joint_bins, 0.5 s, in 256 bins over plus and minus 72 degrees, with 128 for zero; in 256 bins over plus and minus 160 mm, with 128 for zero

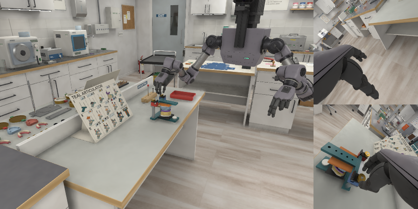R joints 10 28 119 24 -89 12, 500 -372 172, 1 -2 -100, 100 2 1, 31, tips 15 24 125, 22 69 125, 5 70 125, -11 40 66, -27 37 60. L joints 7 41 129 40 -89 16, 469 360 214, 0 0 -100, -98 18 0, 96, tips 15 10 124, 26 -103 125, 5 -104 125, -11 -40 66, -27 -37 59. Torso joints 733. Base. Camera 1635 516 650, -72 -59 -37, -64 77 0

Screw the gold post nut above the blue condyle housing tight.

128 142 120 164 139 95 80 128 128 128 128 128 128 128 128 128 128 128 128 128 128 128 128 128 128 128 128 128 255 128 128 128 128 128 128 128 128 128 128 128 128 128 128 128 128 128 128 128
